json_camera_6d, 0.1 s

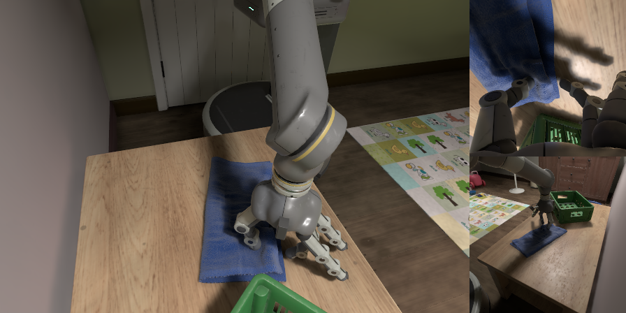R 77 173 563, -5 75 66, 97 19 -15, 48, tips 0 -38 176, 30 124 157, 0 33 178, -30 123 159. Camera 534, 3 -74 -67
{"arm": {"position": [0.077, 0.173, 0.563], "rotation": [0.239, -0.633, 0.736, 0.970, 0.194, -0.147], "gripper": 0.048, "thumb": [0.000, -0.038, 0.176], "index": [0.030, 0.124, 0.157], "middle": [0.000, 0.033, 0.178], "ring": [-0.030, 0.123, 0.159]}}

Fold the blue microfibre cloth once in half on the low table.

{"arm": {"position": [0.081, 0.172, 0.561], "rotation": [0.239, -0.632, 0.737, 0.970, 0.194, -0.148], "gripper": 0.047, "thumb": [0.000, -0.036, 0.176], "index": [0.030, 0.125, 0.157], "middle": [0.000, 0.034, 0.178], "ring": [-0.030, 0.125, 0.156]}}
